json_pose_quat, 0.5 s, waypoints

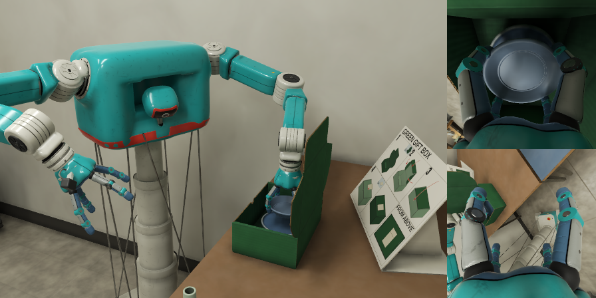R 466 -369 1103, 30 53 -79, -85 -23 -47, 126, tips 0 -73 123, 72 0 123, 0 72 123, -72 0 123. L 519 160 922, -3 0 -100, 37 93 -1, 107, tips 0 65 124, 60 0 123, 0 -55 124, -61 0 123. Base. Camera 1220 -687 1524, -71 61 -36, 65 76 0
{"right": {"position": [0.466, -0.369, 1.103], "rotation": [0.319, -0.785, 0.531, 0.027], "gripper": 0.126, "thumb": [0.000, -0.073, 0.123], "index": [0.072, 0.000, 0.123], "middle": [0.000, 0.072, 0.123], "ring": [-0.072, 0.000, 0.123]}, "left": {"position": [0.519, 0.160, 0.922], "rotation": [0.013, -0.188, -0.982, 0.003], "gripper": 0.107, "thumb": [0.000, 0.065, 0.124], "index": [0.060, 0.000, 0.123], "middle": [0.000, -0.055, 0.124], "ring": [-0.061, 0.000, 0.123]}, "base": [0.000, 0.000, 0.000]}

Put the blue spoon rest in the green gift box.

{"left": {"position": [0.518, 0.161, 0.885], "rotation": [0.012, -0.188, -0.982, 0.003], "gripper": 0.092, "thumb": [0.000, 0.051, 0.126], "index": [0.037, 0.005, 0.124], "middle": [0.000, -0.040, 0.124], "ring": [-0.036, 0.005, 0.124]}}
